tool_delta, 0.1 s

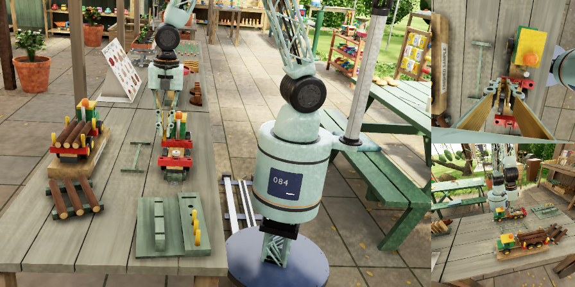R -147 549 1361, 0 100 0, 100 0 6, 10. Base. Camera 667, 3 40 92, 100 -7 0

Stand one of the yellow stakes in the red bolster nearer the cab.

R500500500500500500513 B500500500
